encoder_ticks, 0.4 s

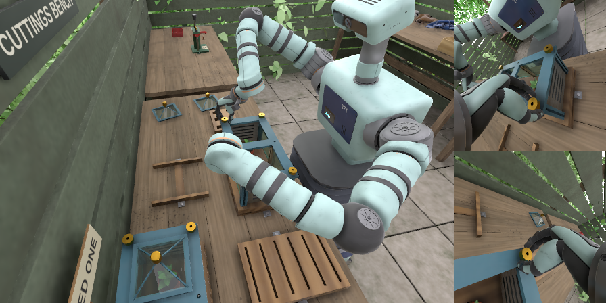R joints 125 55 -103 119 -133 113 -80, 476 -151 169, 0 0 -100, 63 -78 0, 27, tips 13 20 104, 20 59 105, 6 59 105. L joints 84 57 -55 88 -95 116 64, 477 150 169, 0 1 -100, 66 75 0, 26, tips 13 -20 104, 20 -59 105, 5 -59 105. Torso joints 195. Base. Camera 615 562 690, -15 -71 -69, -98 21 -1
3473,2669,875,3403,535,3335,1135,27,13,20,104,20,59,105,6,59,105,3005,2694,1420,3051,972,3372,2773,26,13,-20,104,20,-59,105,5,-59,105,195,0,0,2048

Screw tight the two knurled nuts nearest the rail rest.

3414,2880,903,3539,507,2924,775,22,13,24,104,20,55,105,6,54,105,2828,2795,1609,3302,872,3030,3559,21,13,-24,104,20,-54,105,5,-54,105,195,0,0,2048
